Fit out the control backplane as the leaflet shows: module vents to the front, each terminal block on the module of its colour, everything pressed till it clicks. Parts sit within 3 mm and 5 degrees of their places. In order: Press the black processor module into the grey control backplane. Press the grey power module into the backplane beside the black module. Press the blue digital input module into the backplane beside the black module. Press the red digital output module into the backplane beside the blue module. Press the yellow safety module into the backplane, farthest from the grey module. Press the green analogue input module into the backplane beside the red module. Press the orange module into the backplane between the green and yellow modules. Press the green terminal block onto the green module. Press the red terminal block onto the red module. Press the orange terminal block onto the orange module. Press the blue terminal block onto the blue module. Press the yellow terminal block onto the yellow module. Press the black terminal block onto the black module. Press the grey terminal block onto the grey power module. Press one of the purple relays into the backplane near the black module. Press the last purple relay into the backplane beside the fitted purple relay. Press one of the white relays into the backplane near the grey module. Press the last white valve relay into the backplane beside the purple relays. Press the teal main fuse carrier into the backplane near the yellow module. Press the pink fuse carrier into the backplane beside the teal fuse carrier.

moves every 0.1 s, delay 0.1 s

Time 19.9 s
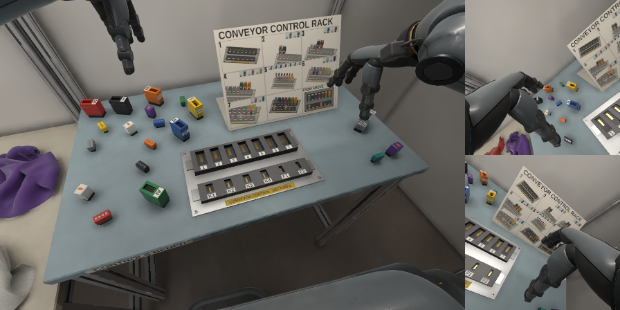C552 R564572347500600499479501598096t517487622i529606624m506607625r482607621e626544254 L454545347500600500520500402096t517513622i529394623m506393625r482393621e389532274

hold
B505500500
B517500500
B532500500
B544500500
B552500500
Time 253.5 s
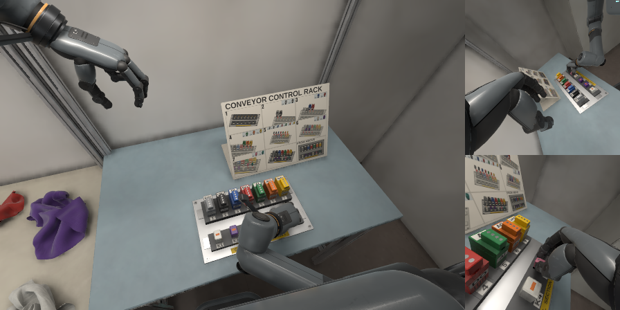C552 R537665317502596526593488536007t518536622i525561624m506558625r486542556e584617241 L444566339500600500403500477044t517483623i526423624m506423625r487460567e379541261

hold
R500502499
R499502499
R499502499
R499501499
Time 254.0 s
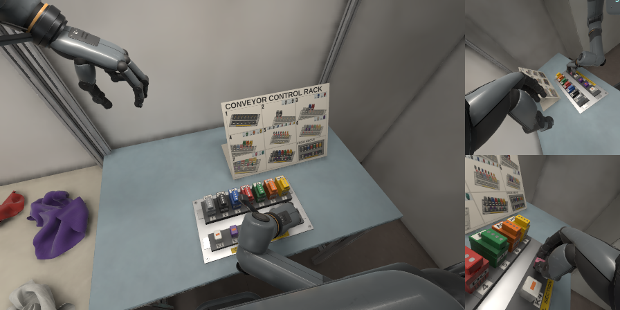C552 R537665317502596527593488536007t518536622i525561624m506558625r486542556e584617241 L444566339500600500403500477044t517483623i526423624m506423625r487460567e379541261

R498500500
R497501500
R498500501
R498500502
R498501500
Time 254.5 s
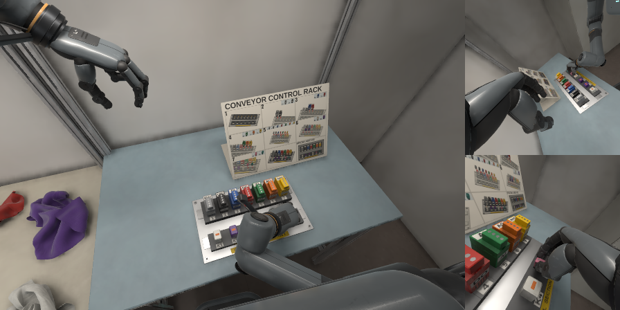C552 R536665317502596526593488536007t518536622i525561624m506558625r486542556e583617242 L444566339500600500403500477044t517483623i526423624m506423625r487460567e379541261

R499502499
R500503499
R500504499
hold
R499504500
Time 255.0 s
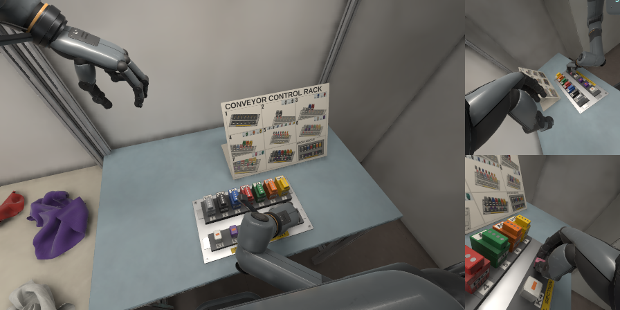C552 R536665317502596527593488536007t518536622i525561624m506558625r486542556e584617242 L444566339500600500403500477044t517483623i526423624m506423625r487460567e379541261

R500503501
hold
R500501500
R501500500
R501502500
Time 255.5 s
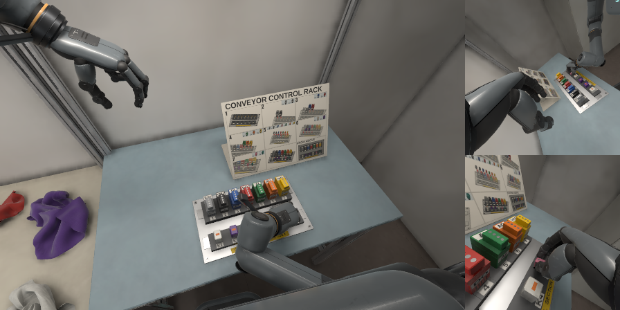C552 R536665317502596526593488536007t518536622i525561624m506558625r486542556e583617242 L444566339500600500403500477044t517483623i526423624m506423625r487460567e379541261

Ri498478491m500476486
R500503500
hold
R501504500
R502503500
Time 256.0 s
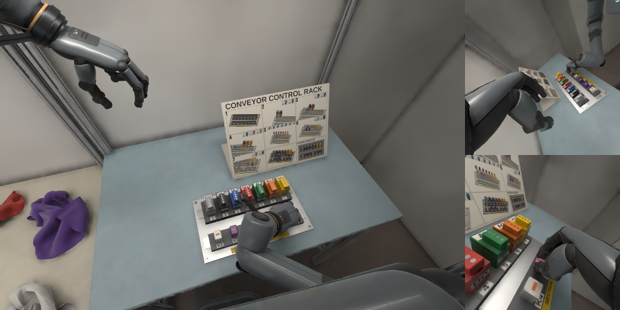C552 R537665318502596526593488536007t518536622i525561625m506558625r486542556e584617242 L444566339500600500403500477044t517483623i526423624m506423625r487460567e379541261

R501501499
R500502499
R500503499
R501504499
hold
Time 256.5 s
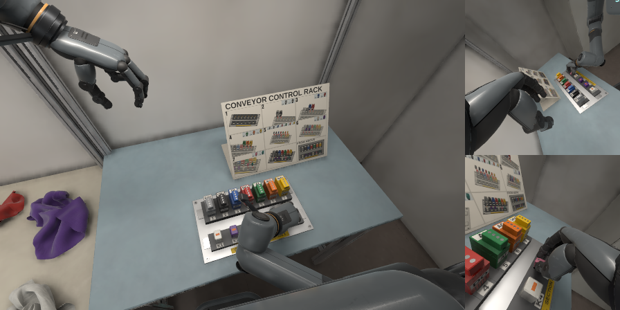C552 R537665317502596527593488536007t518536622i525561625m506558625r486542556e584617241 L444566339500600500403500477044t517483623i526423624m506423625r487460567e379541261

R501504499
R502503498
R502502497
R502502497
R502501497
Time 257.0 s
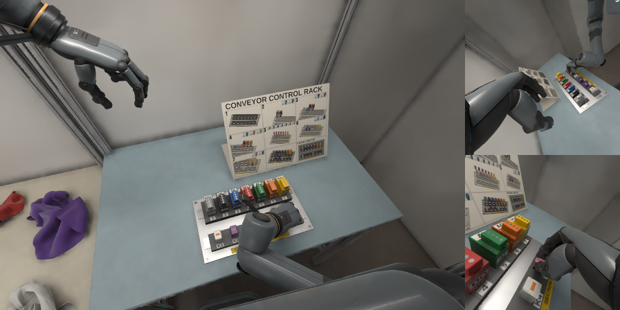C552 R537665317502596527593488536007t518536623i525561625m506558625r486542556e584617241 L444566339500600500403500477044t517483623i526423624m506423625r487460567e379541261

R501501497
R500501497
R499500497
R499501499
R499501500
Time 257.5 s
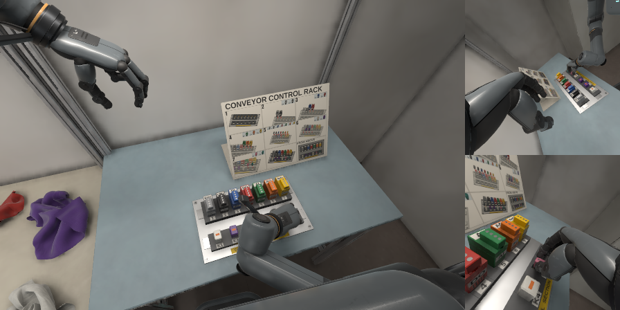C552 R537665316502596526593488536007t518536623i525561625m506558625r486542556e584617240 L444566339500600500403500477044t517483623i526423624m506423625r487460567e379541261

R497500500
R496501501
hold
R499502500
R500502499
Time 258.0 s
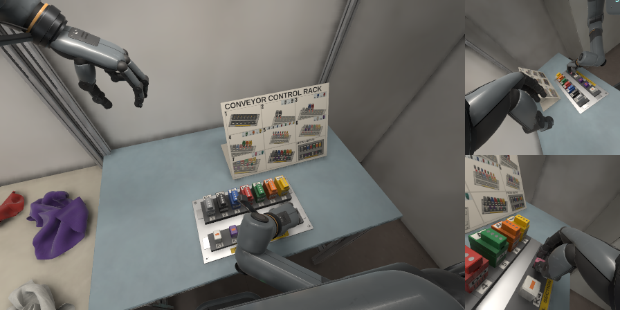C552 R536665316502596526593488536007t518536622i525561625m506558625r486542556e583617241 L444566339500600500403500477044t517483623i526423624m506423625r487460567e379541261

R499503499
Rt506538478i498478490m500476484
R500504500
hold
R500503499
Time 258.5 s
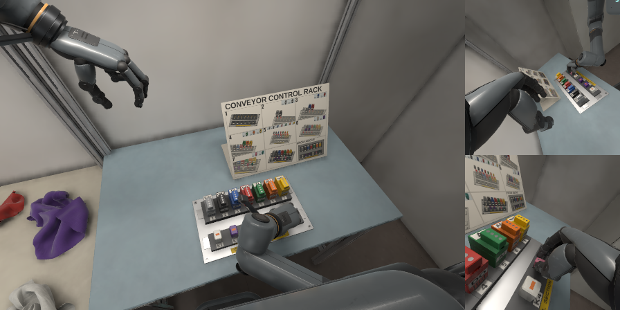C552 R537665317502596527593488536007t519536623i525561625m506557624r486542556e583617241 L444566339500600500403500477044t517483623i526423624m506423625r487460567e379541261

hold
R500503500
R500502500
R498501500
hold
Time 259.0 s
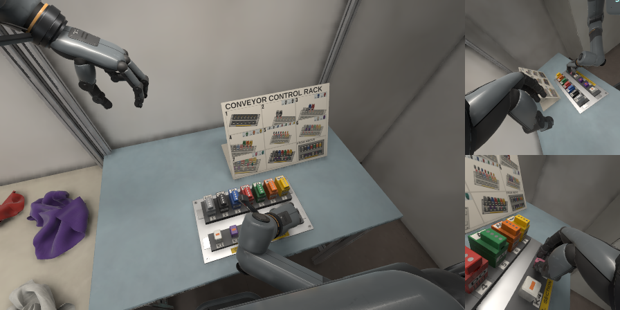C552 R537665317502596526593488536007t519536623i525561625m506557624r486542556e583617241 L444566339500600500403500477044t517483623i526423624m506423625r487460567e379541261

R499502500
R500503500
hold
R500504500
R499503500
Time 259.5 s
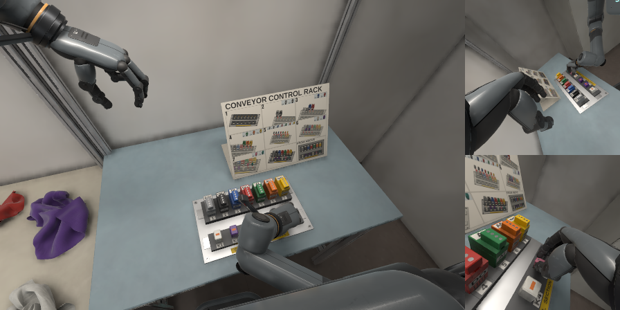C552 R537665317502596527593488536007t519536623i525561625m506557624r486542556e584617241 L444566339500600500403500477044t517483623i526423624m506423625r487460567e379541261

R498502501
R499502501
R500502501
R500503500
hold
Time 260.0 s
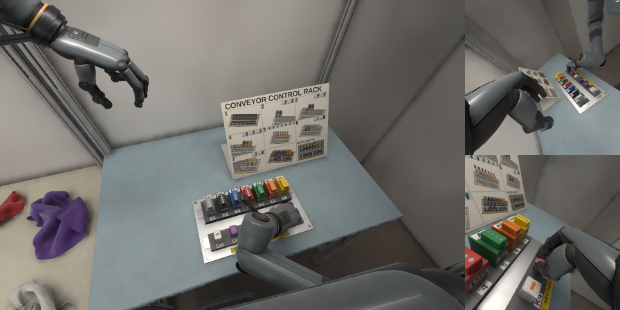C552 R537665317502596526593488536007t519536623i525561625m506557624r486542556e583617241 L444566339500600500403500477044t517483623i526423624m506423625r487460567e379541261

R500504501
R499503502
R499502501
R500502500
hold
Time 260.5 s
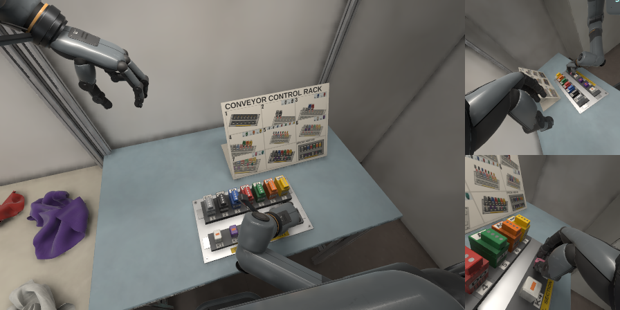C552 R537665317502596526593488536007t519536623i525561625m506557624r486542556e583617241 L444566339500600500403500477044t517483623i526423624m506423625r487460567e379541261

R500503500
hold
hold
R499502502
R500502502
hold
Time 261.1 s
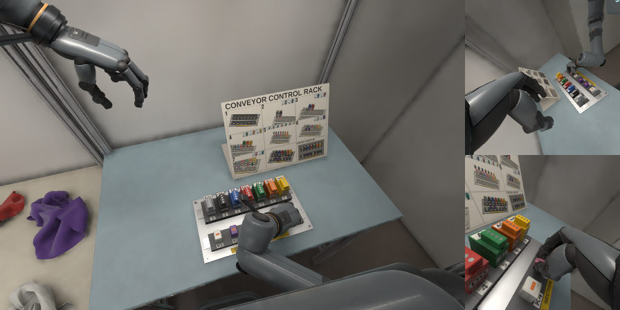C552 R537665317502596526593488536007t519536623i525561625m506557624r486542556e583617241 L444566339500600500403500477044t517483623i526423624m506423625r487460567e379541261

R500503501
hold
R501504500t504539479m500477486
R500503501
R500502502
R501502502
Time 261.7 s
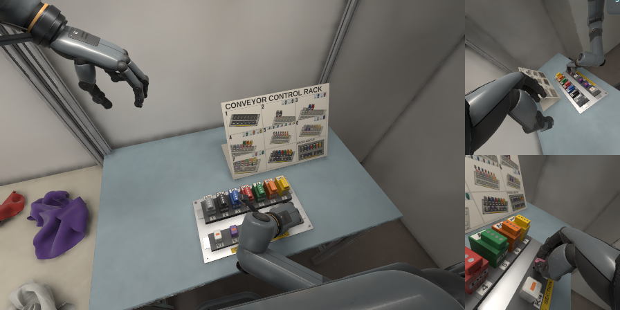C552 R537665317502596526593488536007t518536623i525561625m506557624r486542556e583617241 L444566339500600500403500477044t517483623i526423624m506423625r487460567e379541261

hold
R501503500
Rt506538478i499485493m500475484
hold
R500502500
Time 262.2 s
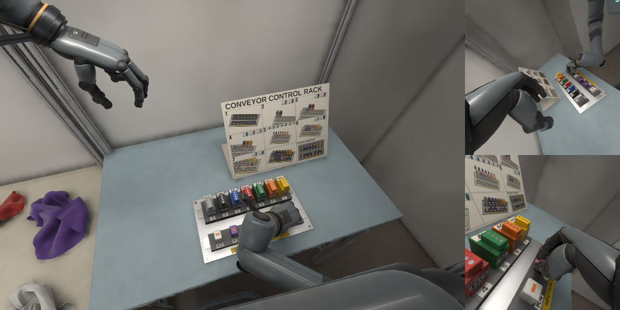C552 R537665318502596527593488536004t518537623i524557623m506558625r486542556e584617241 L444566339500600500403500477044t517483623i526423624m506423625r487460567e379541261

R499501501
R499502501
R500500500
R500500500
hold
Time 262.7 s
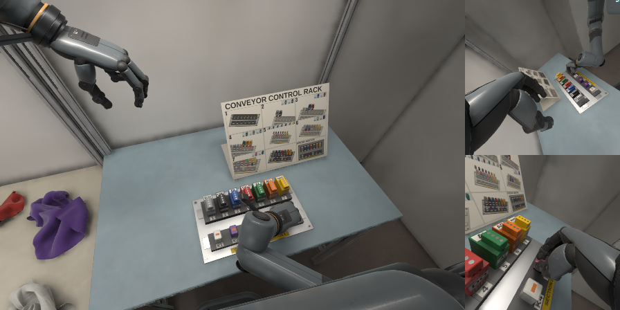C552 R537665318502596526592488536004t518537622i524557623m506558625r486542556e583617241 L444566339500600500403500477044t517483623i526423624m506423625r487460567e379541261

R500499501
R500500500
R501501499
R501502499t504532483i499488495m500477485r500501500
R500503499t503530485i499488496m500478486
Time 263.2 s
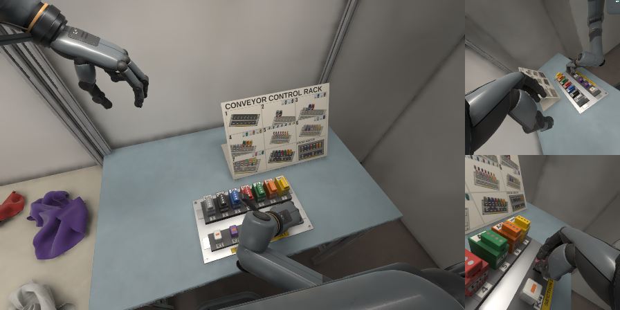C552 R537665317502596526593488536004t518537622i525558623m506558625r486542556e584617240 L444566339500600500403500477044t517483623i526423624m506423625r487460567e379541261

R500503499t504534482i499486495m500476485
Rt504537479i499484494m500474483
hold
Ri499484493
R500499500500500500500
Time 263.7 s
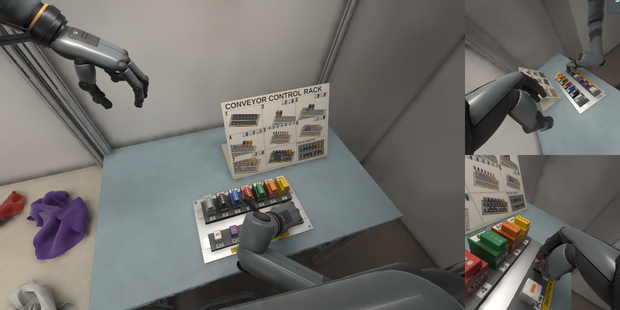C552 R537665318502596527593488536004t519538622i524558624m506558625r486543556e584617240 L444566339500600500403500477044t517483623i526423624m506423625r487460567e379541261

R500494500499500500500
R500490500t504535481i499486494m500475484
R500491497501501504500t502529486i499490496m500478486
R500495495502503507500t502526488i499491497m500479487
R501498494502503508500
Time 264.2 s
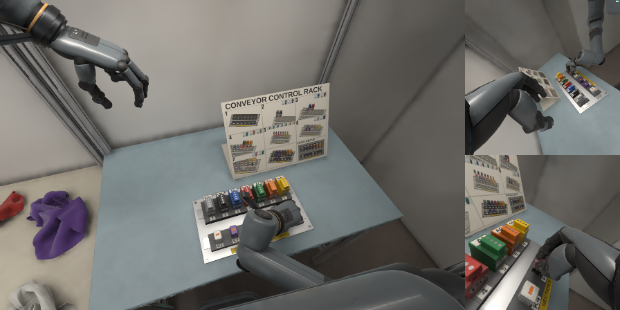C552 R537662317500596527593491536004t519537622i524558624m506558625r486543556e584617239 L444566339500600500403500477044t517483623i526423624m506423625r487460567e379541261

R501498496502502507500
R501499498
R500500499500501501500
hold
hold
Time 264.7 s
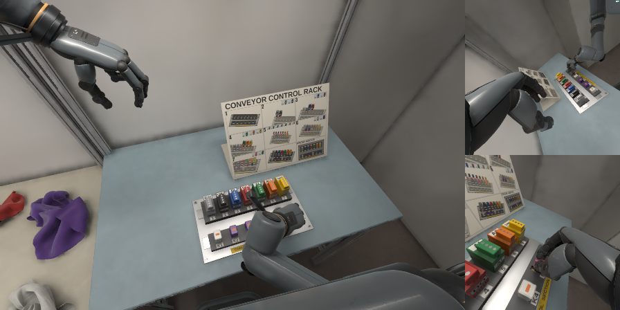C552 R537661315492595529595499532004t519537622i525558624m506558625r486543556e585616235 L444566339500600500403500477044t517483623i526423624m506423625r487460567e379541261

hold
hold
Rt500526488
R500501499
hold
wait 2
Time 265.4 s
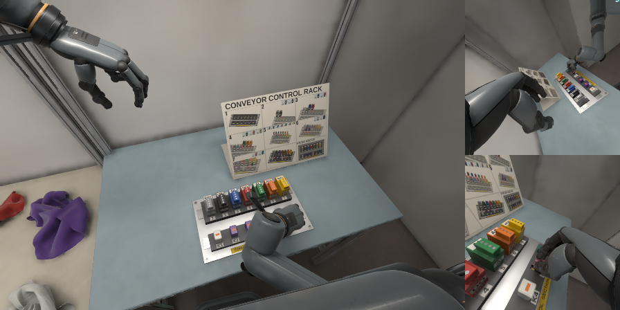C552 R537661315492595529595499531004t519537622i524558624m506558625r486543556e585616235 L444566339500600500403500477044t517483623i526423624m506423625r487460567e379541261

R500500500503499498500
R499501500506497496500
R499501499509496495500
R498502498511496494500
R498502498511497493500
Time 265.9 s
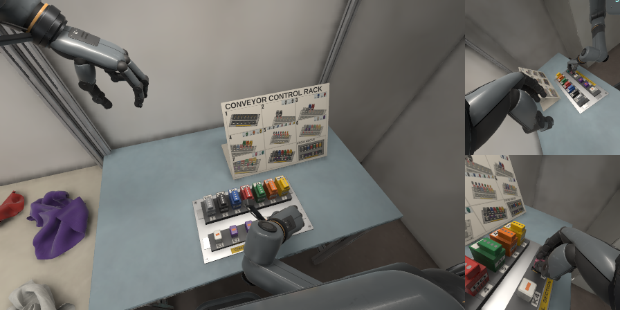C552 R537662315496592538593489535004t519537622i524558624m506558625r486543556e587615235 L444566339500600500403500477044t517483623i526423624m506423625r487460567e379541261

R499502499511497493500
R499503499511496494500t499526488i499492497m500479486
R498503499510496494500e498500495
R498502499508497495500
R499501499506498496500
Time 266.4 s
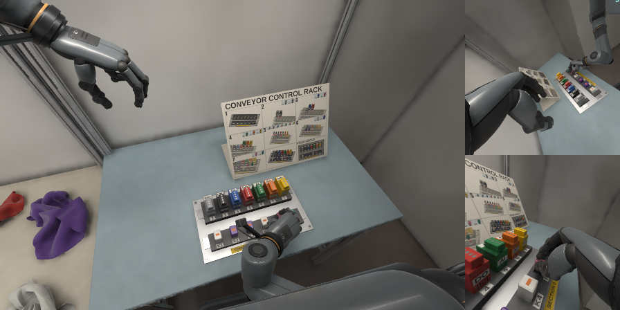C552 R536663315504583556588471537004t519537622i524558624m506558625r486543556e587615234 L444566339500600500403500477044t517483623i526423624m506423625r487460567e379541261

R500500500504498498500
hold
hold
hold
hold
R500501500
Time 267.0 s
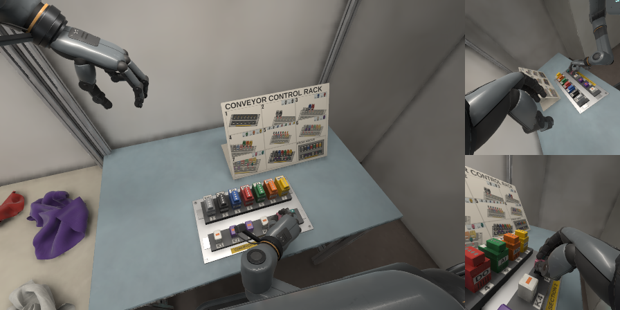C552 R536663315505580560587467537004t519537622i524558624m506558625r486543556e587614234 L444566339500600500403500477044t517483623i526423624m506423625r487460567e379541261

R500502501500499500500
R500503501
R500503500
R500502500
R500502500
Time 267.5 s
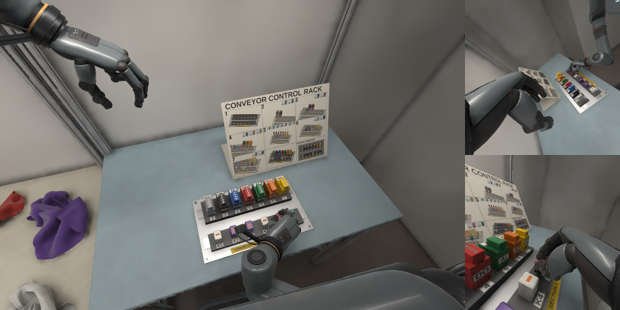C552 R536664315504580560587467538004t519537622i524558624m506558625r486543556e587614235 L444566339500600500403500477044t517483623i526423624m506423625r487460567e379541261

R500503500
R500503500
R500503499t498526488
R500500500t499532484i499489496m500476484
hold
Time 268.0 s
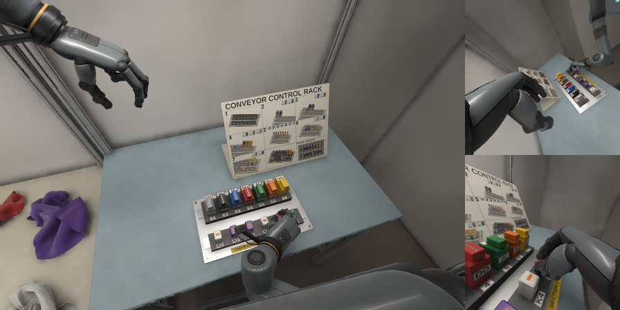C552 R536665316505580560586467538004t519537622i525558624m506558625r486543556e587615235 L444566339500600500403500477044t517483623i526423624m506423625r487460567e379541261

hold
Rm500475483
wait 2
R501500500t499526488i500493497m500478485
R501499500
R501498500
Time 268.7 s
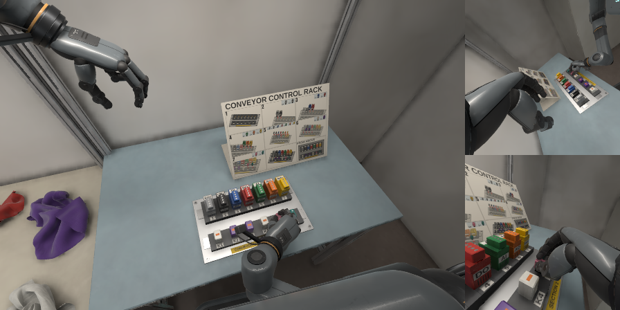C552 R536664315505580560586467538004t518537622i525558624m506558625r486543556e587615235 L444566339500600500403500477044t517483623i526423624m506423625r487460567e379541261

Ri500493498
R500501500
R500502500
R500502500
R500503500
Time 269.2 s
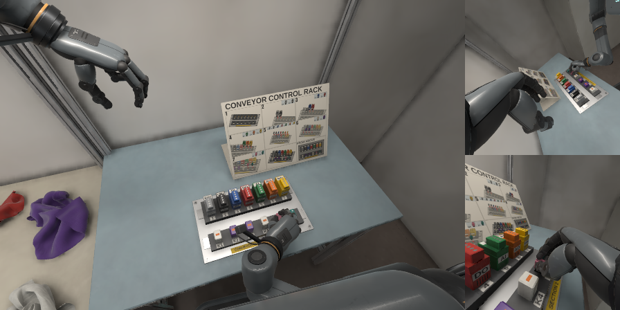C552 R536665316505580560586467538004t518537622i524558624m506558624r486543556e587614235 L444566339500600500403500477044t517483623i526423624m506423625r487460567e379541261

R500504499499500501500t499528487i500492498m500477485
R500500500500500500500t500533483i499489496m500474483
R501500500500500500500t501535481i499487495m500473482
R500500500
Ri499488495m500473481
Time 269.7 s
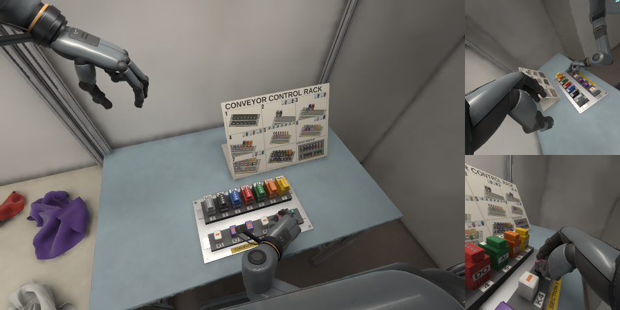C552 R536665316504580560587467538004t518537622i524558624m506558624r486543556e587614235 L444566339500600500403500477044t517483623i526423624m506423625r487460567e379541261

hold
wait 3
R500499500501500500500
hold
hold
R500501500
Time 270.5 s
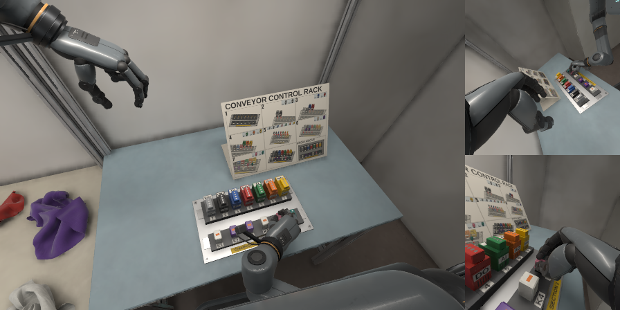C552 R536664316504579561587467537004t518537622i524557624m506558624r486543556e587614234 L444566339500600500403500477044t517483623i526423624m506423625r487460567e379541261

R500502500
R500502500
R500503500t502537479i499487495m500472480
R500504500
R500500500
